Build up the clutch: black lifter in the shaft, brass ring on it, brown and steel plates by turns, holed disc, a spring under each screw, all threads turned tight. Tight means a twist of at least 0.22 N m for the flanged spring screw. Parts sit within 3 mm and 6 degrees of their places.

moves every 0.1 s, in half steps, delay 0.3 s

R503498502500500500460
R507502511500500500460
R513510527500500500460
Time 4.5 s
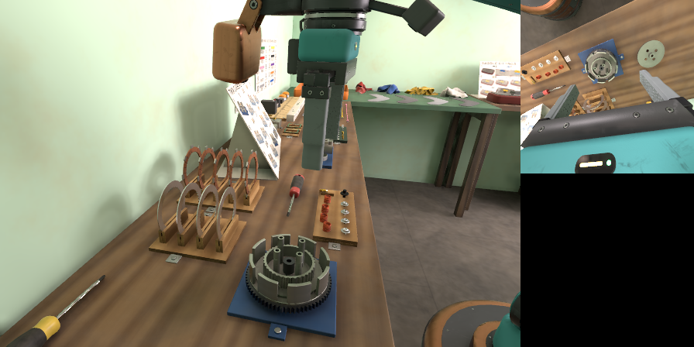C523 R519532339500600500465500406110

R526524557500498500460
R537538587500498500460
R550550612500496500500
R554556624499496502500
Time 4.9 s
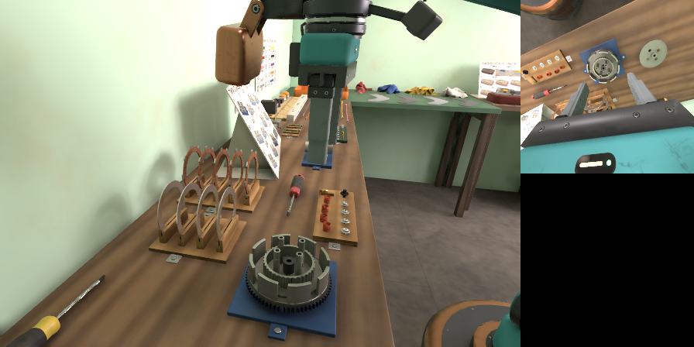C523 R520533342500600500465500406070

R555558627500494500500
R554560629502494501500
R554560629502494501500
R555560630502494501500
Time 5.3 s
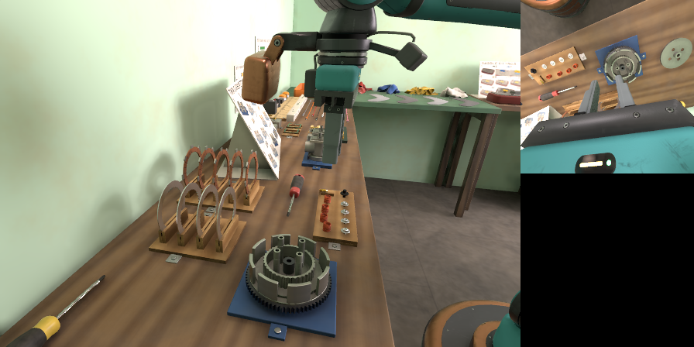C523 R528542361500600499468499405030

R555558630502494501500
R554560629502494501500
R554560629502494501500
R555560627501494498500
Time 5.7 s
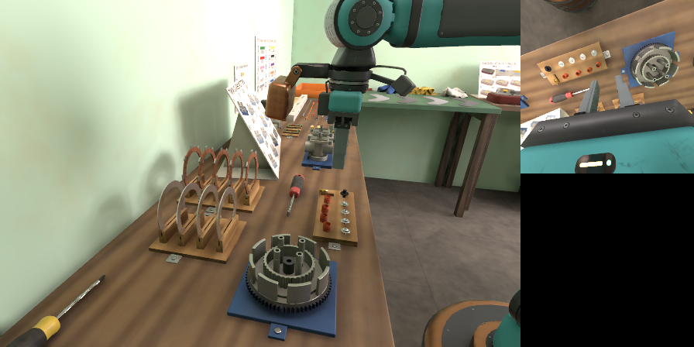C523 R537553383500600499471499404030

R555560627503494499500
R551560625503494499500
R548562615
R543566600
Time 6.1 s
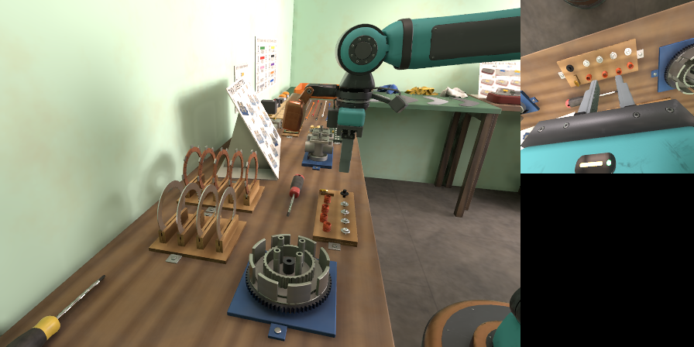C523 R546564405500600499475499403030

R531564571500498500500
R518554540
R506534516
R502516504
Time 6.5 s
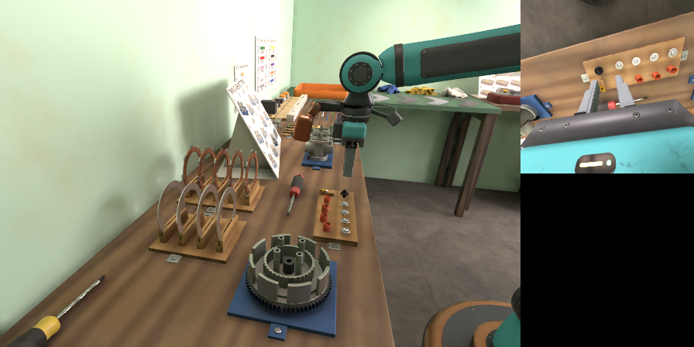C523 R554576425500600499477499403030

hold
hold
hold
hold
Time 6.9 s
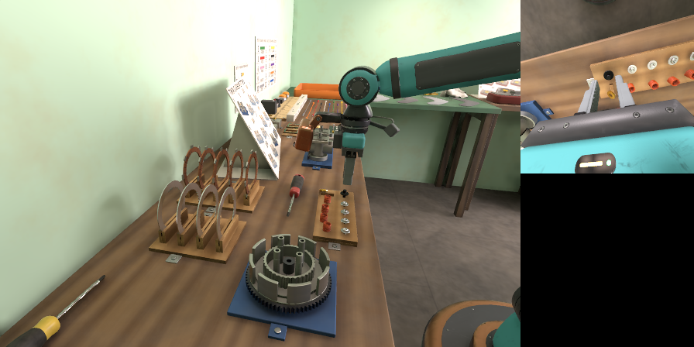C523 R555582428500600499477499403030

hold
R504496498
hold
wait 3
R498504499
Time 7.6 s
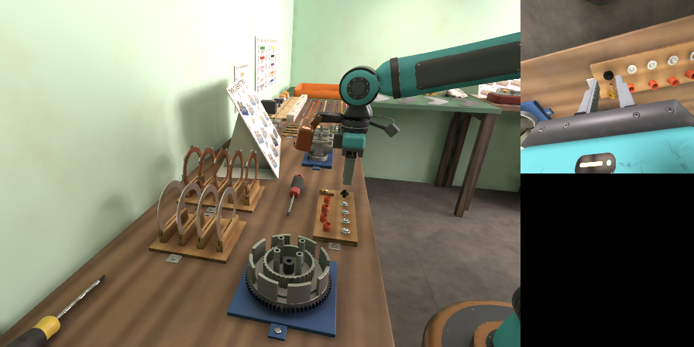C523 R555582428500600499477499403030

R497512498
R496524495
R498532496
R501532498
R502528501
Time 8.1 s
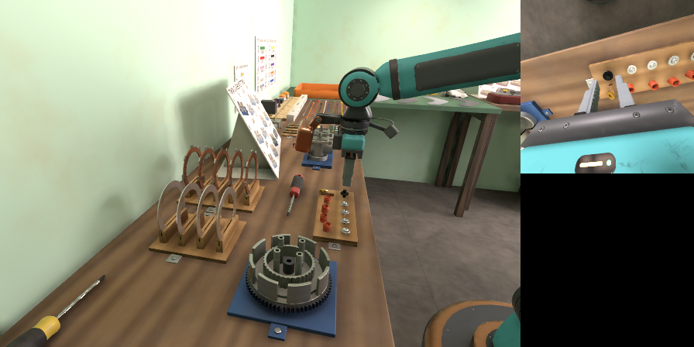C523 R555583428500600499477499403030

R503518499
hold
hold
hold
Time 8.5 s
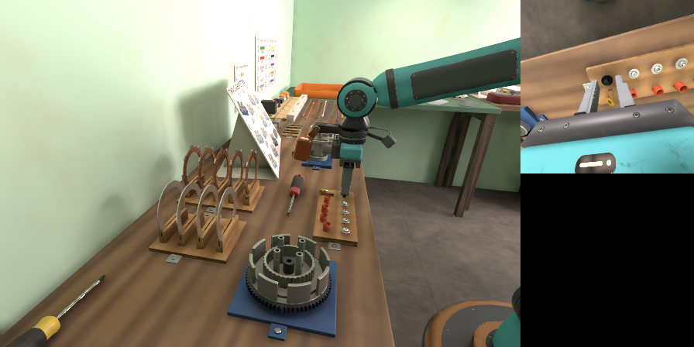C523 R555589428500600499477499403030

R500498500502500501470
hold
hold
hold
R503496499
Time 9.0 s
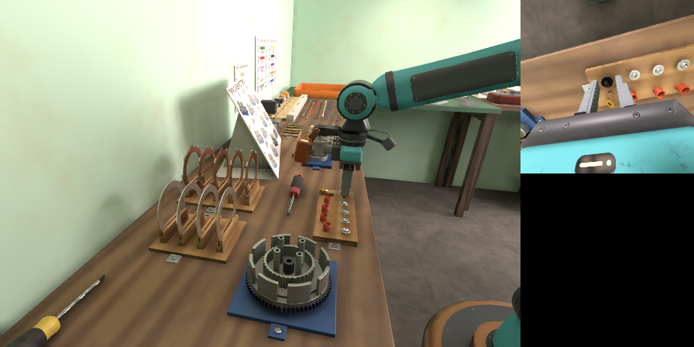C523 R555590428500600500477500403026

hold
hold
hold
R503482499
R501462498
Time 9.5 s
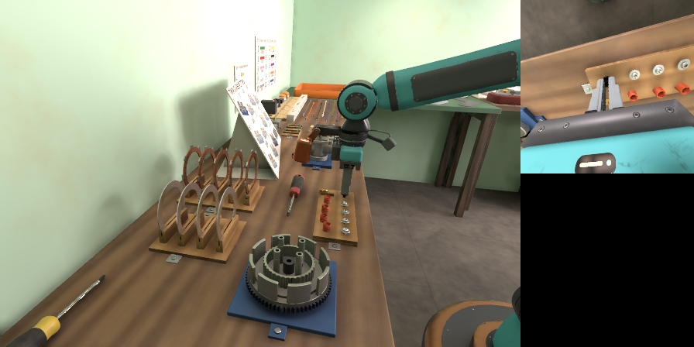C523 R555590428499600500477500403007

R498442492
R491434480
R474438451
R458448421
R444460394
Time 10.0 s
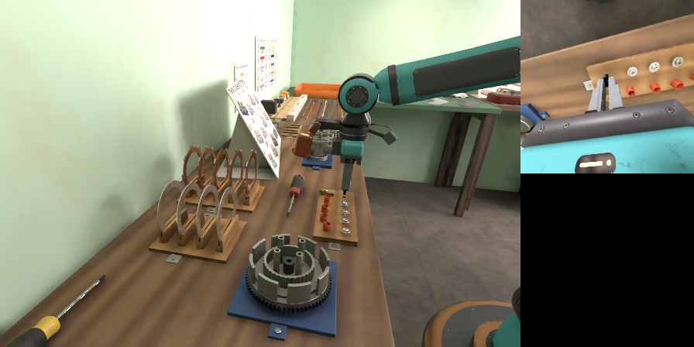C523 R554585427500600500477500403007

R435466381
R433470375
R430472371
R431474369
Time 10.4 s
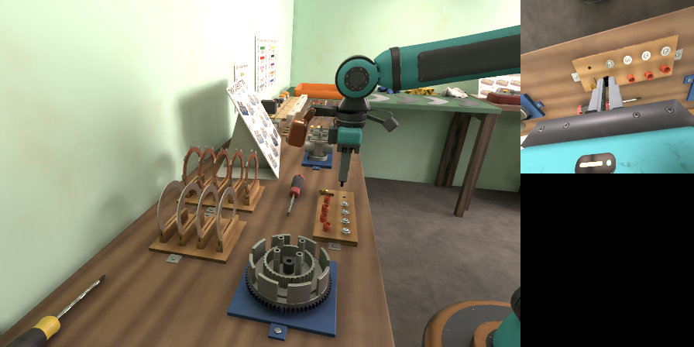C523 R548575416500600501477501403007

R431474369
R430472371
R430472371
R432474372
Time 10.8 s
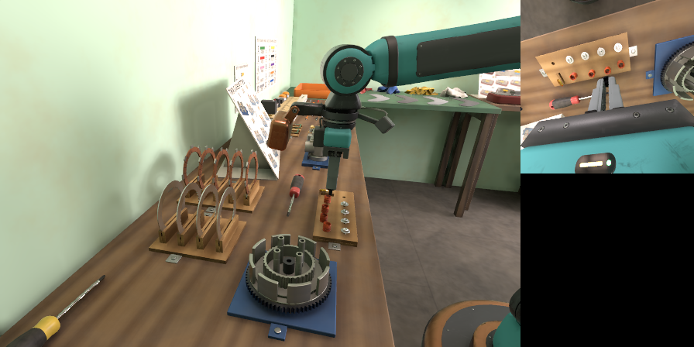C523 R536571394500600501477501403007

R433478375
R435486381
R444500394
R462526426
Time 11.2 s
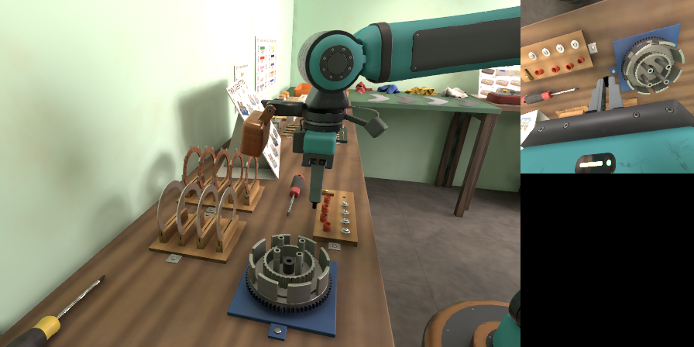C523 R524566371500600501477501403007

R479548458
R494554487
R499546497
R502526501
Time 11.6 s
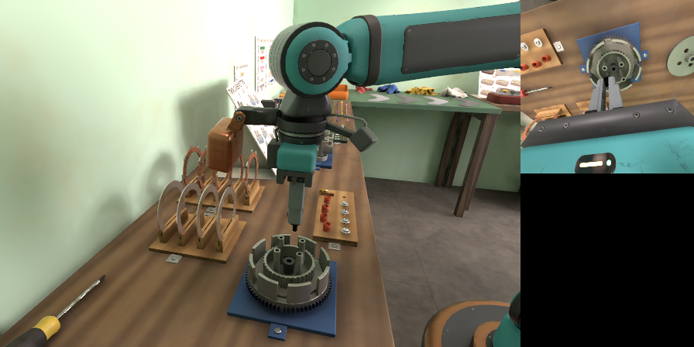C523 R514566352500600501478501403007

hold
hold
hold
hold
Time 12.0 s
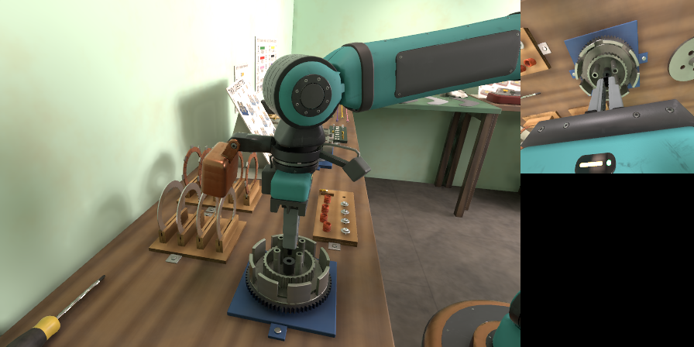C523 R513575350500600500477500403007

hold
hold
R502496504
hold
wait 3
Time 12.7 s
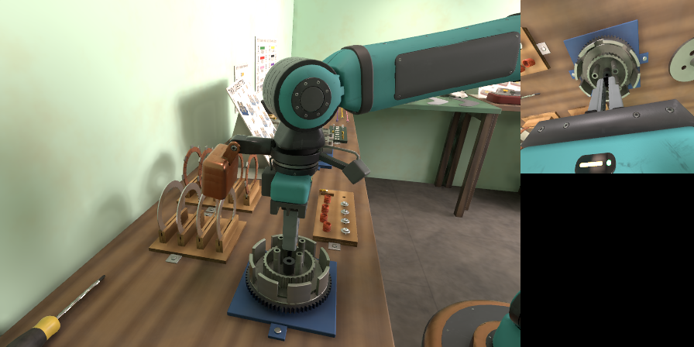C523 R512575351500600500477500403007

R504500500
R504504500
R503508499
R503510499
R503508499
R504506500
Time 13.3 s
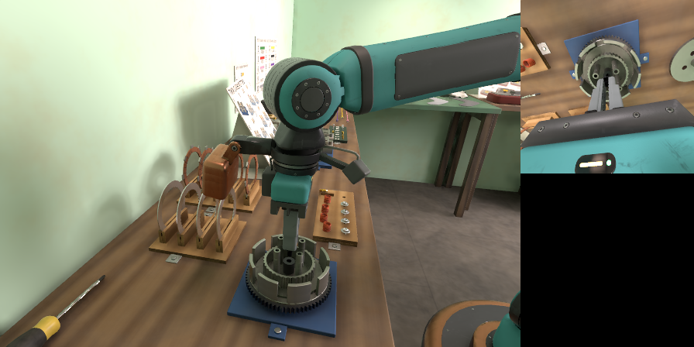C523 R513575351500600500477500403007

R503504502
R502504501
hold
hold
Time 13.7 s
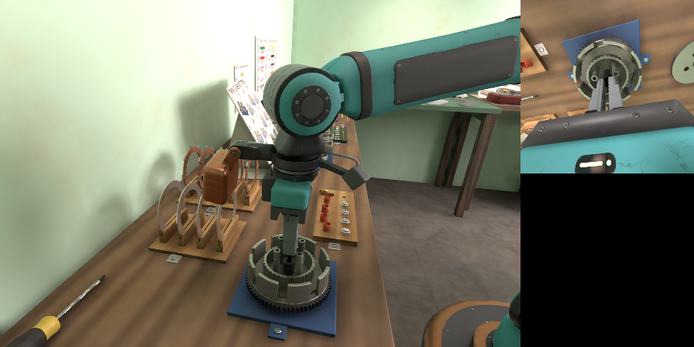C523 R513577350500600500477500403007

R500500500
hold
hold
R503500502
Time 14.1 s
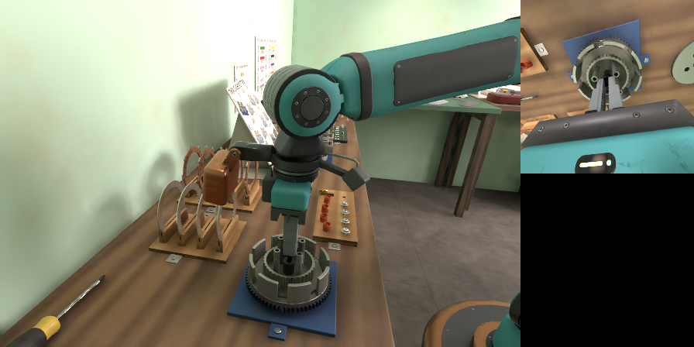C523 R513577350500600500477500403007

hold
hold
hold
R502504501
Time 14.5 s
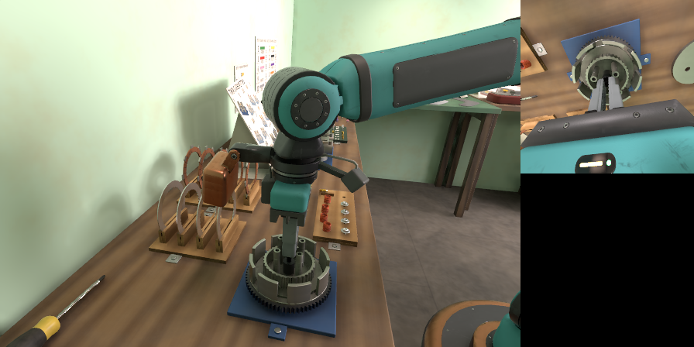C523 R513578350500600500477500403007

R502510501
R502514501
R502512501
R503508502
R504502500500500500510
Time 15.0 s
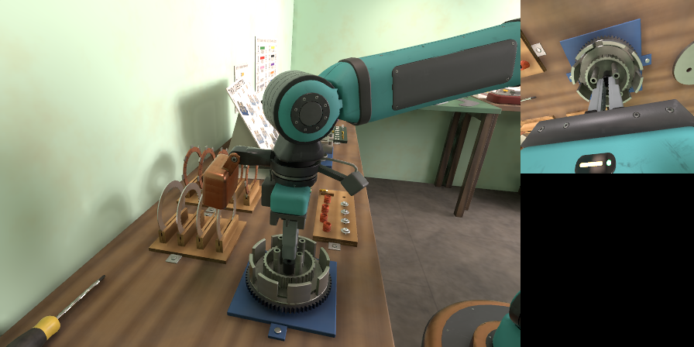C523 R512580350500600500477500403007

R504498500500500500509
hold
hold
R502494501
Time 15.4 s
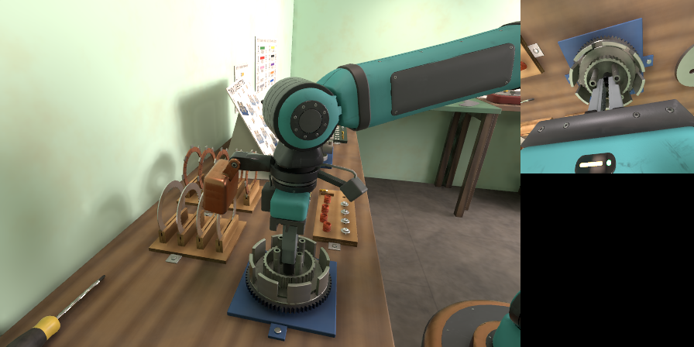C523 R513581350500600500477500403016

R502482501
R502464501500500500515
R504442505
R506428513498498503500
R516432538495492504500
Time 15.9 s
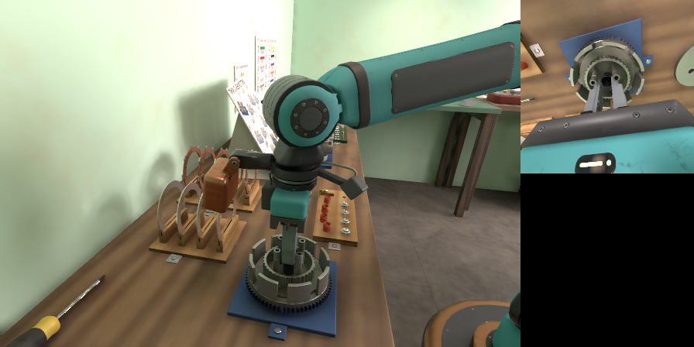C523 R513580350500600500477500403020

R525444565492484505500
R536464596486466503500
R544478613480450502500
R549490625476436504500
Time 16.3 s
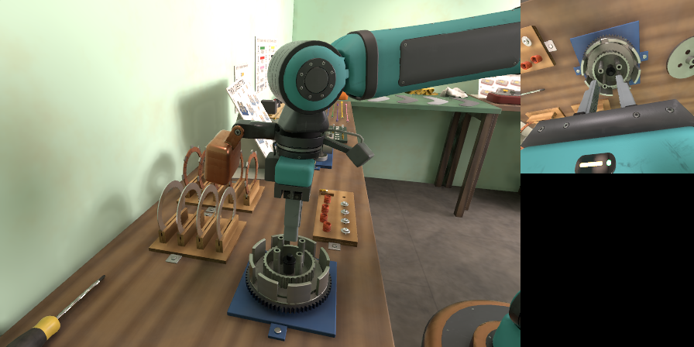C523 R514569354498600499480498402031

R551494629475432506500
R551496629475430513500
R551496629475432517500
R549496628475432524500
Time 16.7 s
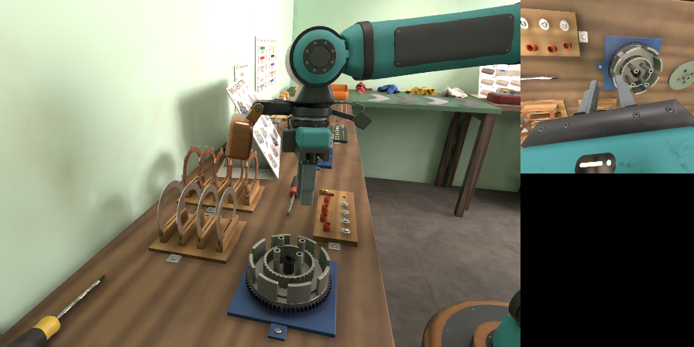C523 R521566373499599486510486401031

R548496630477434528500
R548496630478436536500
R548496630480440539500
R545500630482442543500
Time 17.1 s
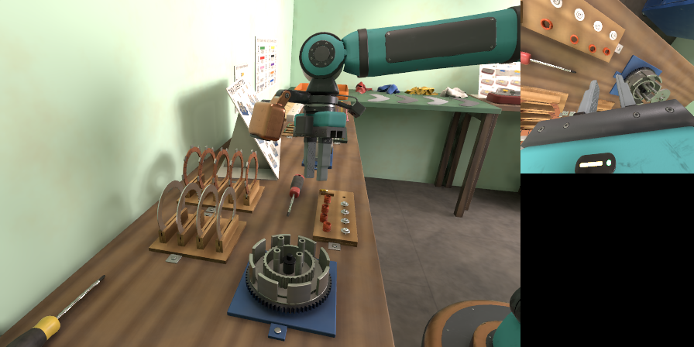C523 R529565396497595470551476418031

R543506627485442547500
R540532617485444547500
R537558602484448544500
R528582572484460530500
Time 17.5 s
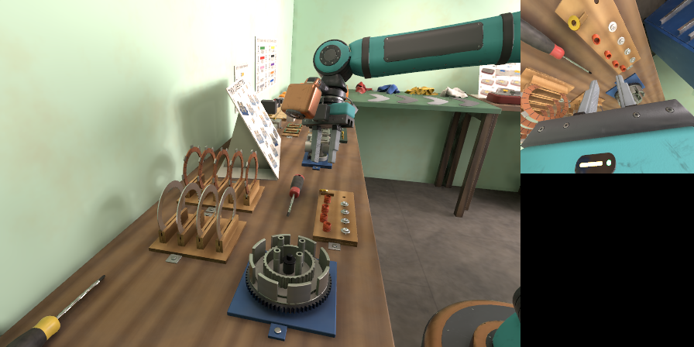C523 R537565419488589455582483445031

R518592542485470516500
R511578516490482505500
R505556503493492500500
R504528498497498498500
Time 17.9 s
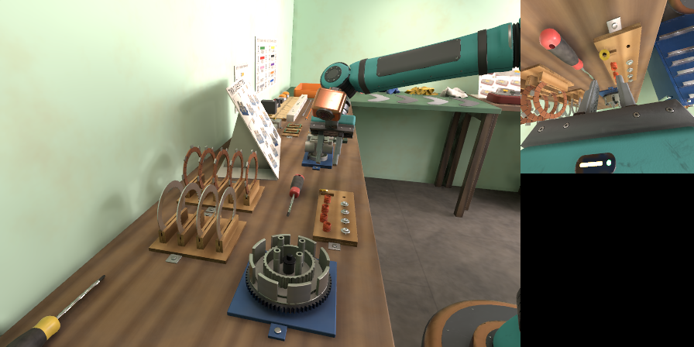C523 R543575436482579442596501472031

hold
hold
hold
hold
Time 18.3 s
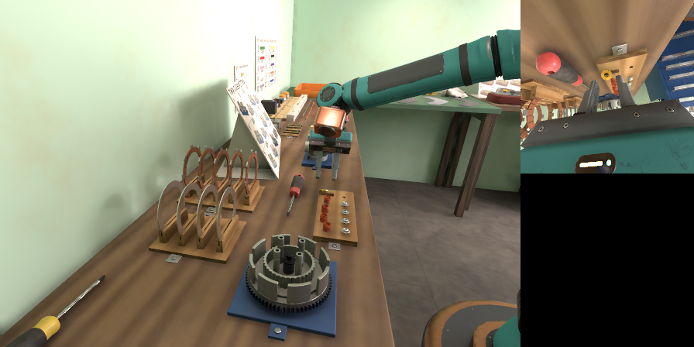C523 R544585437485576437597501477031

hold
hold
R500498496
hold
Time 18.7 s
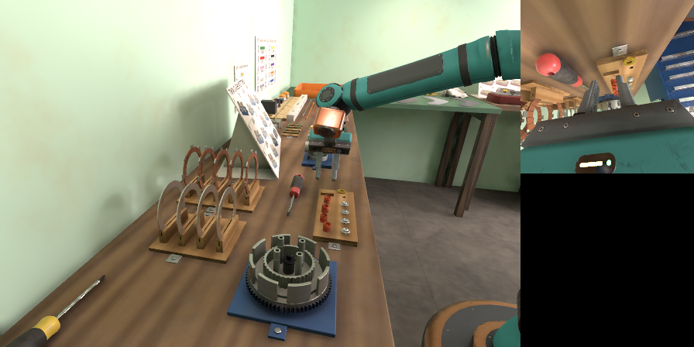C523 R544585437485577437597500477031

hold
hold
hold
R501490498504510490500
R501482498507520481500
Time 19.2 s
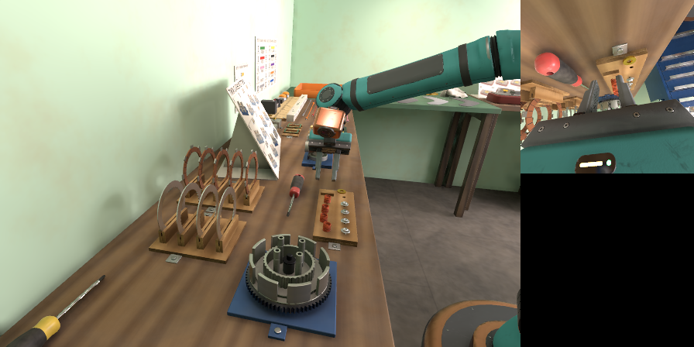C523 R543585437485577437597500477031

R503478495512538465500
R504480493517554451500
R504484490519568443500
R504488490522574443500
R505490489524576447500
